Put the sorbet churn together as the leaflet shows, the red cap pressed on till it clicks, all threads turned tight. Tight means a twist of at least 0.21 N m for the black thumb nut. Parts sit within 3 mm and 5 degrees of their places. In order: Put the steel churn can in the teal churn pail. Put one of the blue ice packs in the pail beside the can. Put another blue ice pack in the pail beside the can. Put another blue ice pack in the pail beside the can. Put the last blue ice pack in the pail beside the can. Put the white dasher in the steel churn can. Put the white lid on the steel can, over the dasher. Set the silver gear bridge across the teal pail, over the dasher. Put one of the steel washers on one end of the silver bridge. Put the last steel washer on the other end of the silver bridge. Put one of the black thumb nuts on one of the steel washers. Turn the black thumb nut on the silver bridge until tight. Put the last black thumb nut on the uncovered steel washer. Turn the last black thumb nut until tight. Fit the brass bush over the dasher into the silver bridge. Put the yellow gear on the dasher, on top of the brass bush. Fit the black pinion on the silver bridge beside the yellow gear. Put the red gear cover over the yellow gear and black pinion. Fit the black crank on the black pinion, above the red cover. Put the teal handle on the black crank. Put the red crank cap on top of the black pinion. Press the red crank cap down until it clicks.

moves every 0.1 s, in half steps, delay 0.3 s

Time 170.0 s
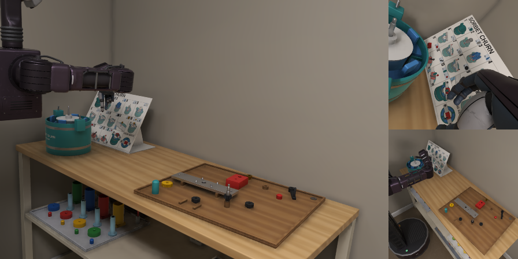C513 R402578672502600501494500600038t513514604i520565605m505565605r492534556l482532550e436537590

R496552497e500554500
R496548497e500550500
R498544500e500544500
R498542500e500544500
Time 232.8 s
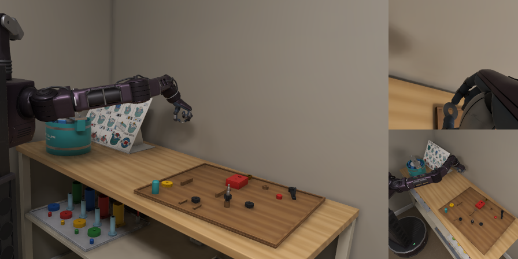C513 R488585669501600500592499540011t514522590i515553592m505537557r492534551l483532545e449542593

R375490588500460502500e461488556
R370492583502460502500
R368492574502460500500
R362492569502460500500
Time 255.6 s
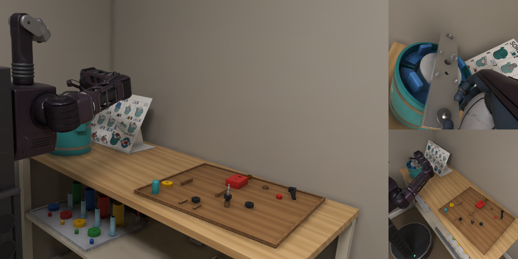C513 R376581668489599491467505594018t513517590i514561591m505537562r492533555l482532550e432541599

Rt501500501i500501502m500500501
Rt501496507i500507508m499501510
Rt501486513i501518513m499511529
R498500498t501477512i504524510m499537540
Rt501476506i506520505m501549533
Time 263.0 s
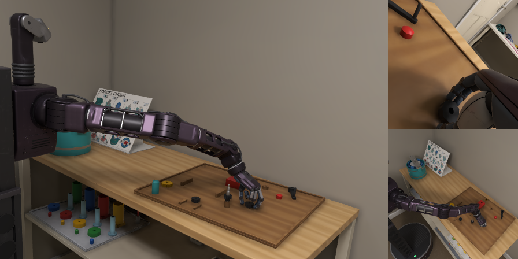C513 R557629551500600500590500457032t513517605i520561605m505562605r492534556l482532550e482561524

Rt500504500i500494500m500495500
Rt500500499i500498500m500495500
Rt500506499i500497499m500498499r500500499l500501500
Rt501515497i499494498m500495498r500500498l500501499
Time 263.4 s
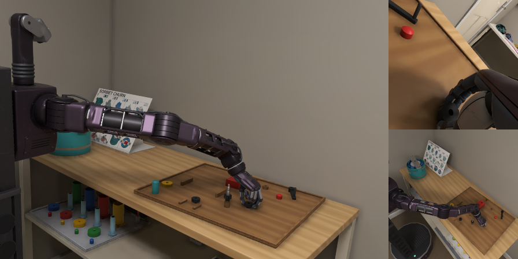C513 R557629551500600500590500457024t513519605i520556606m505557606r492534556l482532550e482561524

Rt502523494i499491497m500493496r500500497l501500498
Rt502522493i498490497m500491496l501500498
R498486500t502522493i498488497m500489496r500500498l501500498
R498462500i498488496r500500498l501500498
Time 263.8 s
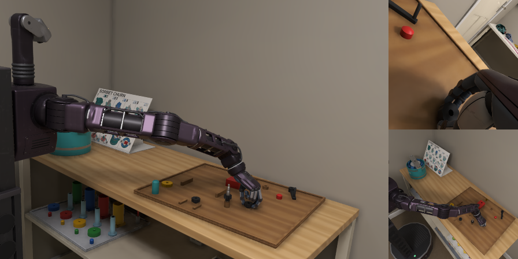C513 R557629551500600500590500457021t513521605i520555605m505556605r492534554l482533549e482561524

R498430500m499488496r500500498
R496402499r500500498l500500498
R496396499
R496410499498502500500r500500498l500500498
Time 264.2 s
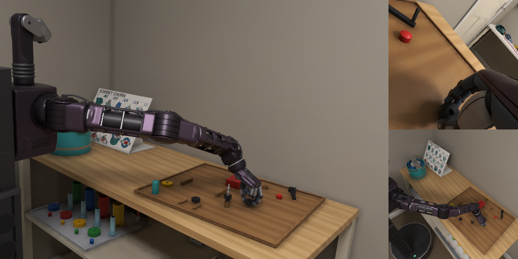C513 R557622551500600500590500457021t513522605i520554605m506556605r492534552l483533546e482559522

R498438500
R498470502
Rt501522493i498490497r500501498l500501499
hold
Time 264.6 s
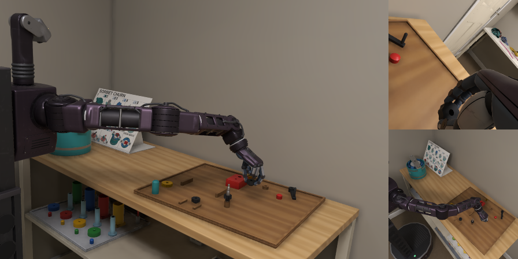C513 R557605551500600500590500456020t513522605i520554605m505556605r492534550l483533544e482553519

R498498500
B500501499
Rr499501499l500501500 B500507495
B500519487
B501533477
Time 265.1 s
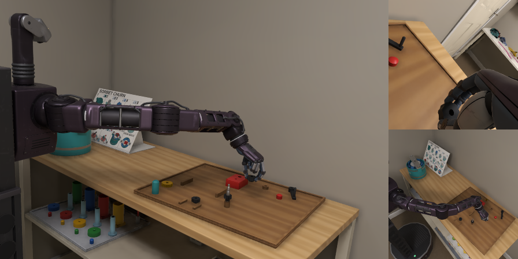C513 R557604551500600500590500456020t513522605i520554605m505556605r492534548l482534543e481553519

B501545468
B502554461
B502560456
B503563454
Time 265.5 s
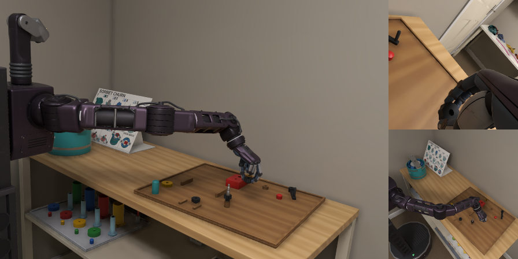C513 R550604547500600500588500452020t513522605i520554605m505556605r491535547l482535543e470552518

B503562455
B502558458
B502552462
B501542469
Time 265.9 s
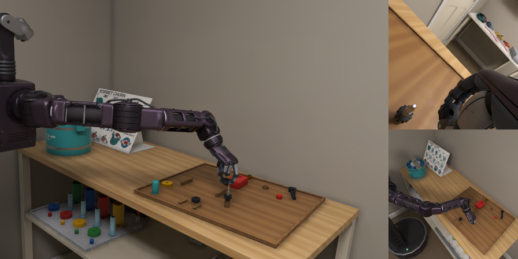C513 R528604537500600500581500441020t513522605i520554605m505556605r491535547l482535543e446553519

B501530478
B500516488
hold
hold
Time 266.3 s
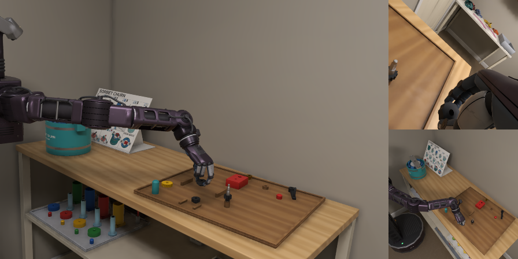C513 R510604532500600500574500433020t513522605i520554605m505556605r491535547l482535543e429553522

hold
hold
hold
hold
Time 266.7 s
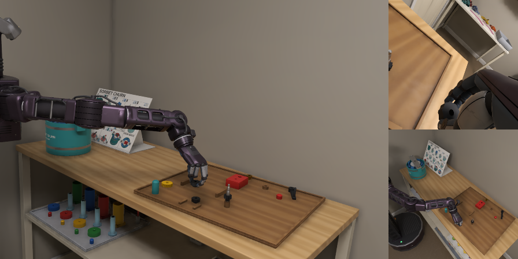C513 R509605530500600500573500432020t513522605i520554605m505556605r491535547l482535543e428553522

hold
R493482517500492500500
R486466540500482500500
R475464579500462500500
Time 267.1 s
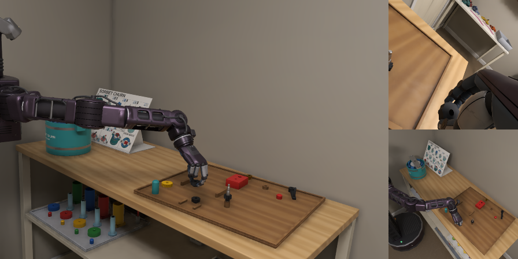C513 R509604531500600500573500432020t513522605i520554605m505556605r491535547l482535543e428553522

R466476612500446500500t500521493r500501500l500500499
R460482633500436500500
R459484641500432500500
R458484643502432500500e505488515
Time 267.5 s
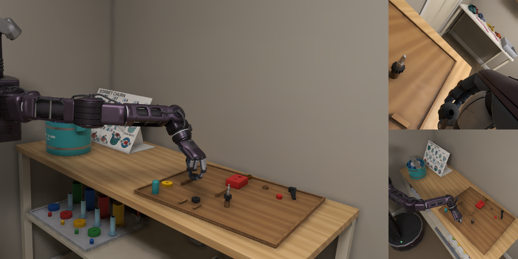C513 R506599541500600500584500445020t513522605i520554605m505556605r491535547l482535543e426551520

R456484644502430500500e511486527
R450482643502430500500e512486531
R445482638500430502500e514492535
R437482635500428502500e513492537
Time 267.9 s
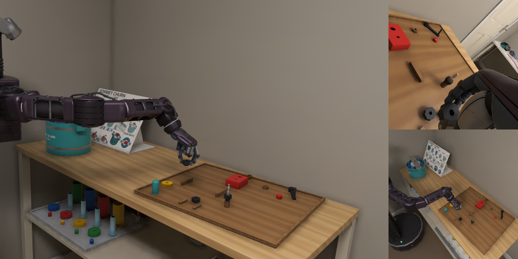C513 R498596568501600499599499486020t512522605i520554605m505556606r491536547l482535542e427549522

R432484632502426500500e513490539
R426484628502426500500
R419482625502426500500
R411482621502424500500
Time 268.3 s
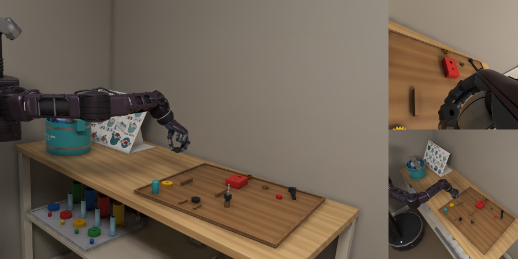C513 R488593594500600499594500533020t512522605i520554605m505556606r491536547l482535542e430547530

R404482616502424500500
R400482609500424500500e509492557
R394482606500424502500e507492560
R389482599502424502500e506492566
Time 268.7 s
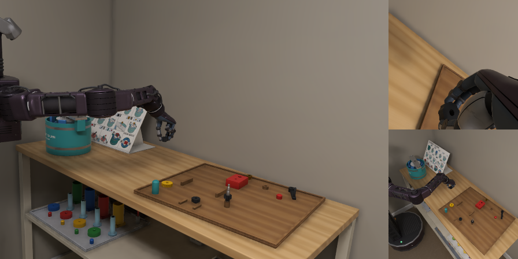C513 R472590618501600500567500575020t512522605i520554605m505556606r491536547l482535542e432546539

R382482595502422502500
R379482587502422500500
R375482580502422500500
R370480573502420500500
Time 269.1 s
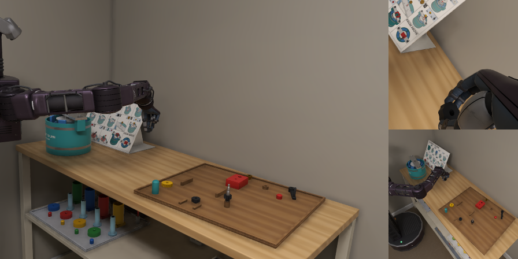C513 R452586638500600500522500598020t512522605i520554605m505556606r491536547l482535542e433544552

R365480566500418500500e487502587
R363480555500418500500e481498588
R360480549500418500500t502521493m500488495
R358480542500418500500
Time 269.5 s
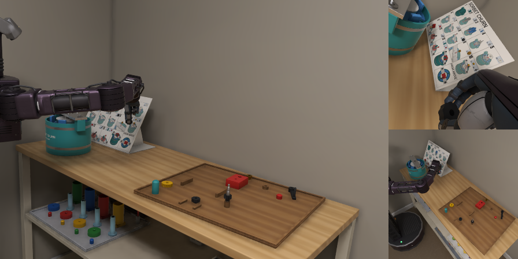C513 R428583653501600501469499595020t512522605i520554605m505556606r491536547l482535542e432546568

R356482538500418500500e459492598
R359482534500422500500e450476592
R368484530500428500500e441460586
R398494523500444500500e446468567
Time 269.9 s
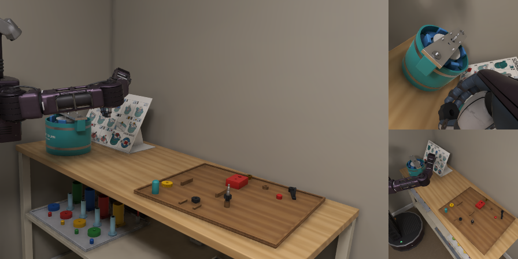C513 R401579662501600501423500564020t512522605i520554605m505556605r491536547l482535542e426545586

R432504515500462500500e461484545
R466506508502480500500
hold
hold
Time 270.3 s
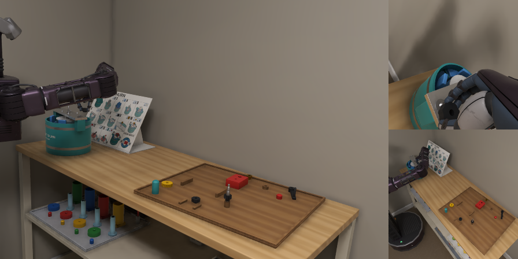C513 R378577667501600501403500525020t512522605i520554605m505556605r491536547l482535542e416539601

hold
hold
hold
R498502498
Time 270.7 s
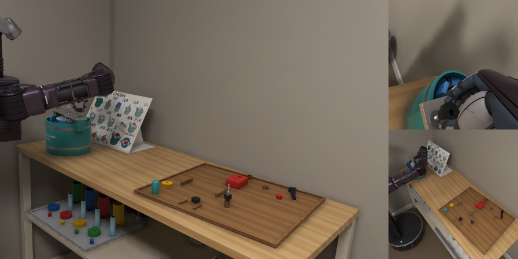C513 R376578668500600502402500519020t512522605i520554605m505556605r491536547l482535542e415540602

hold
hold
hold
R474488487
R452480473
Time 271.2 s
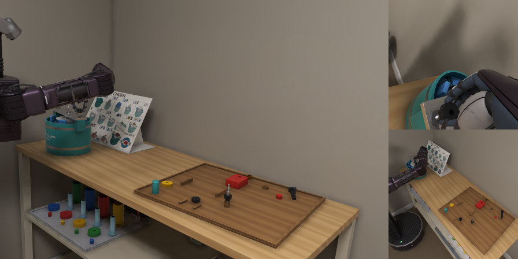C513 R376578668500600502402500520020t512522605i520554605m505556605r491536547l482535542e415540601

R440490462
R444510463498500500500e504486491
R464514477e501492496
R483508491
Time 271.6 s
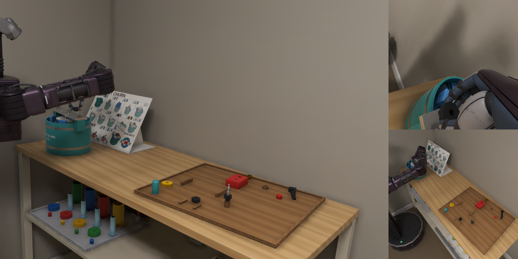C513 R369576663501600502402500520020t512522605i520554605m505556605r491536547l482535542e416538600

Rt503521493
hold
hold
R520488514
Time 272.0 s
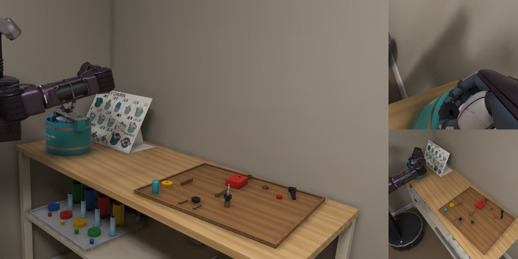C513 R365578660501600501402500520020t512522605i520554605m505556605r491536547l482535542e416537599

R541480528
R554492535
R551512532
R533516521500500498500
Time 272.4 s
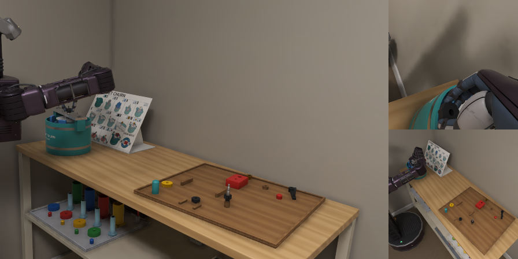C513 R369576663500600501402500520020t514522605i520554606m505556605r491536547l482535542e416537600

R513508509
hold
hold
hold
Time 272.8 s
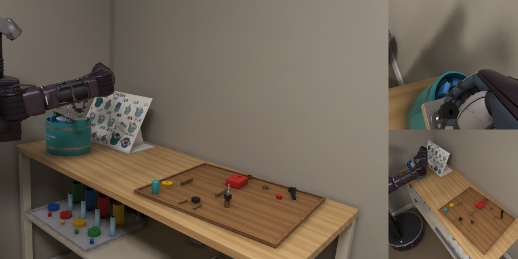C513 R376578667500600501402500519020t514522605i520554606m505556605r491536547l482535542e415540602

R498506500
R496512501498500500500t500521493i498489496
R496518499e500504502
R496518499e500502502
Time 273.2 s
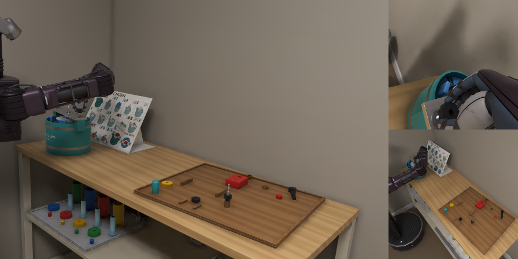C513 R376578667501600501402501519020t514522605i520554606m505556605r491536547l482535542e415540602

R498512500
hold
hold
R498502502500504500500
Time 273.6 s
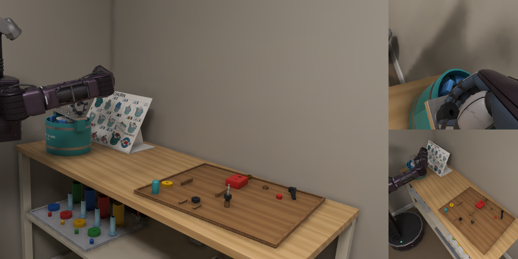C513 R376582667501600500402501519020t513521605i520554605m505556605r491536547l482535542e415541602

R498502502500508500500
R498502502500516500500
R498502502500526500500
R498502502500558500500
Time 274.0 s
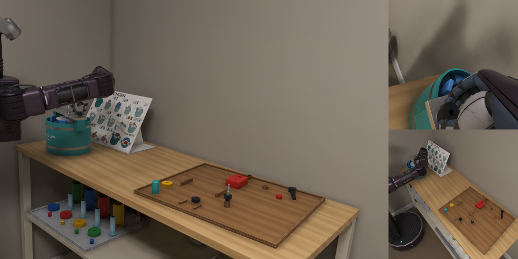C513 R376582667501600501402501522020t512521604i520554605m505556605r491536547l482535542e416541601

R497502504500590500500e518442448
R497502504500610500500
R497502504502612500500e469376461
R497502504502606500500
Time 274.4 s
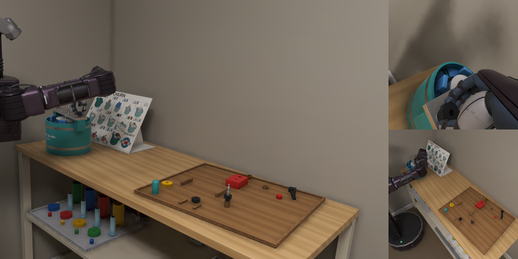C513 R376582667501600500416501554021t512521604i520553605m505555605r491536547l482535542e419536595

R497502504500600500500
R497502504500594502500
R500502502500590500500i499491497e353400523
R500502502500590500500e397450525
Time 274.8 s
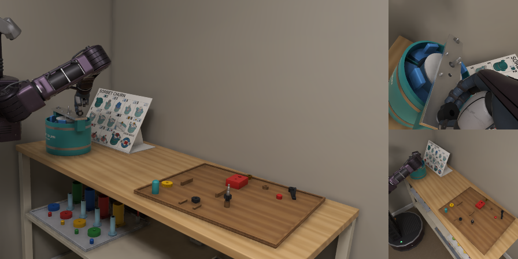C513 R375582668501600500472501596020t512521604i519553605m505555605r491536547l482535542e407510591

R499502504500600500500e452494529
R501502504502608500500t504522493e488524540
R501502504500614500500e502544553
R502502502500616500500e508560563
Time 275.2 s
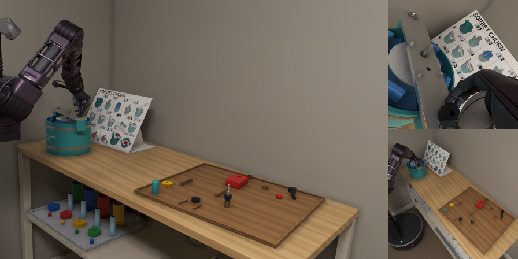C513 R375582668500600499533501594020t511521604i520553605m505556605r491536547l482535542e387498595

R500502502500614500500e506570566
R500502502498608500500e470548559
R500498502498572500500
R498496500498532500500
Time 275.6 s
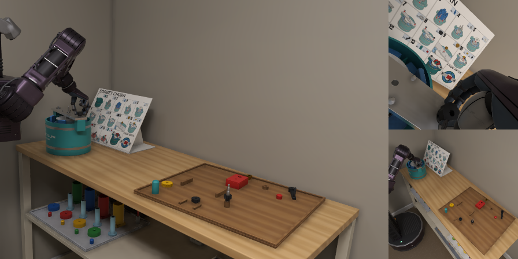C513 R376582669500600500589500546020t512521604i520553605m505555605r491536547l482535542e388508606

R498496500
R498496500
hold
R498496500500502500500t505523493i498492498
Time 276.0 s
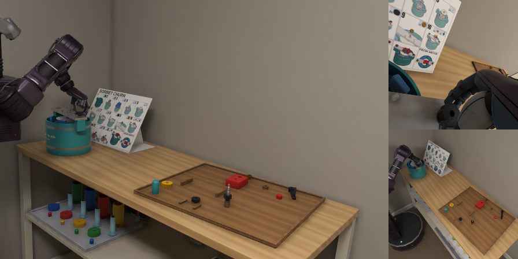C513 R376582669500600499599500516020t511521604i520552605m505555605r491536547l482535542e383510610

hold
hold
Rt502512497i499495498m500494497
Rt499500500i500499500m500499500
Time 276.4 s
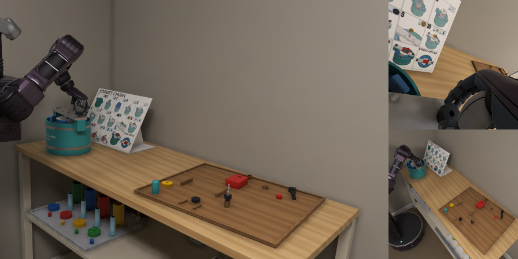C513 R376582669500600499599500515020t512521605i519553605m505556605r491536547l482535542e383510610

Rt499497500i501502500m500502500
Rt499496500i501504500m500504500
Rt500492499i500510499m500509499r500500501l500500501
Rt501494500i500509500m500508500r500499504l500499503
Rt501497500m500505500r500499503l501498505
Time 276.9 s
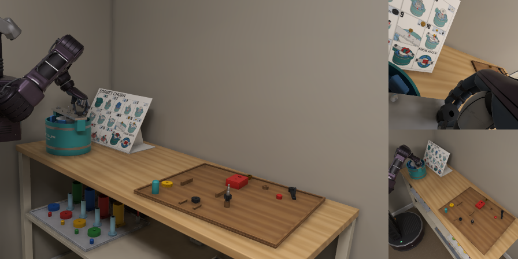C513 R376581669500600499599500515024t512519605i520555606m505557606r491536547l482535542e383510610

Rr500498505l500499503
R498502500500476500500i500501500m501500500r500500503l500500502e522502490
R496502497500432500500l500500501e574520474
R498502498500398502500r500500502e614538457
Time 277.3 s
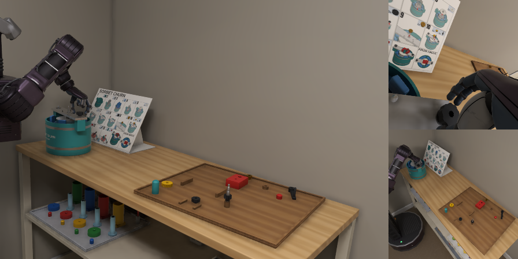C513 R376581669500600499599500515039t512513605i520564605m505565605r492535550l482533546e383510610

R501500496502384502500l500500501e605524443
R501500496502382500500l500500501
R496500497502380500500r500500501l500500501
R494502497500382500500l501500501
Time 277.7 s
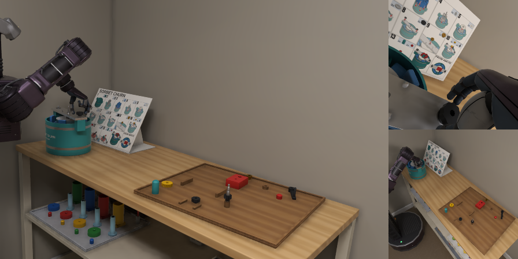C513 R376582669500600499581501559039t512513605i520564605m506565605r492535554l482533547e399515603

R498502498500382500500l501500501
R498502498500388502500r500499501l501500501
R498500500502392502500l500500501
R498500502502404502500l500500501e536594501
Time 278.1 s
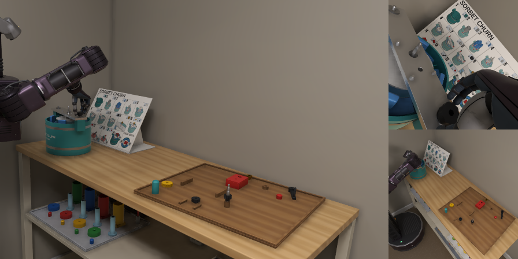C513 R376582668501600499515501599039t512513605i520564605m506565605r492534555l482533548e414522592

R498500502502438502500
hold
R496498499500494500500
hold
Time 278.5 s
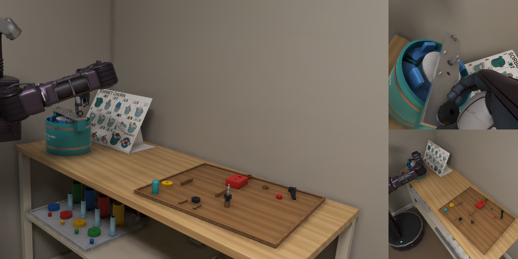C513 R376582668500600500449500586038t512513605i520564605m506565605r492533556l482533550e422537591

hold
R500500502t500502500i500499500m500499500
R509502508t500504500i500498500m500498500
R515502515t501511498i499495499m500495499r500500498l500500499
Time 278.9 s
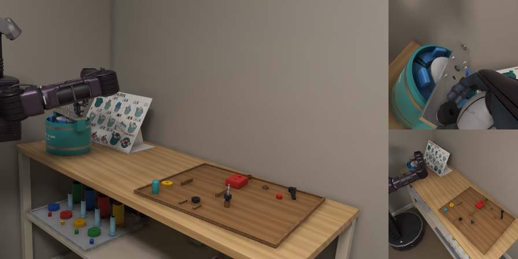C513 R376582668500600500444500583038t512513605i520564605m506565605r492533556l482533550e422538591

R512500525t500505500i500498500m500498500r500500499l501500500
R499500528t500499500i500500501r500501500
R482500511t500495501i500502501r500500501l500500501
R468500486i500501500
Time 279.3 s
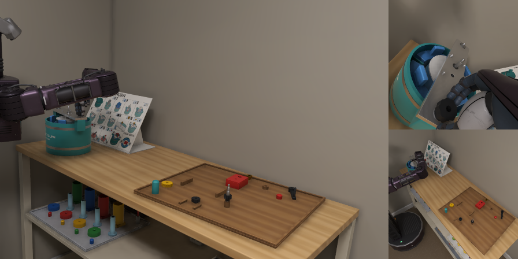C513 R378582669500600500444500583029t513520604i520561605m506562605r492533555l482533549e421539592

R460500474
R455500471
R472498464t507504500
R499498461t505506499
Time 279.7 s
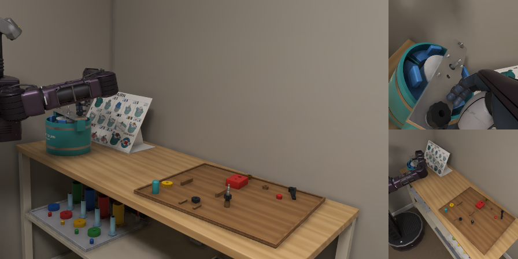C513 R376582671500600500444500583036t508513605i520562606m506562605r492534556l482533550e421538593

R528500481t501502500
R540500512t499501500
R545500529e501512504
R547502533t499500500e498510508
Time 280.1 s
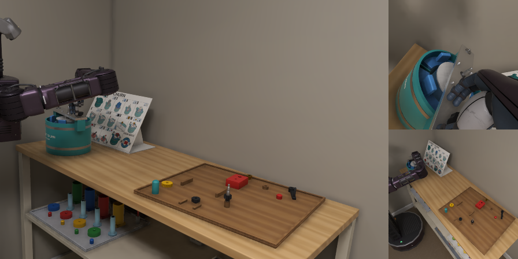C513 R372582664500600500444500583033t514516604i520563605m506562605r492533556l482533550e423538589

R519502536m499497499
R485502536i499497500
R460500515i500499500
R458498488m500501500
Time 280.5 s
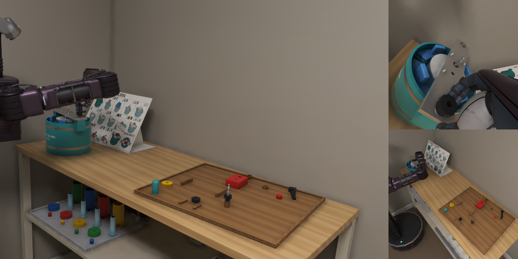C513 R381582669500600500444500583034t513516605i520564605m506563605r492533556l482533550e422540591

R458498474
R457498471t505502500
R472498464t507505500e505484483
R497500461t505506500e517488465
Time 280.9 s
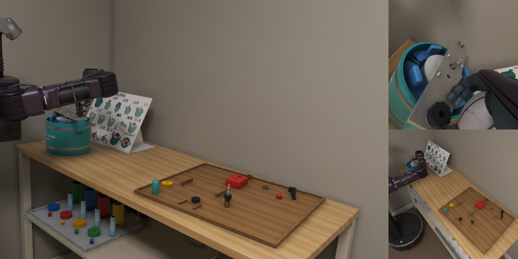C513 R375583671500600500444500583037t508513604i520563605m505562605r492533556l482533550e421538593

R526500481t501502500
R541500510t499500500
R547500529
R547502533m499496500
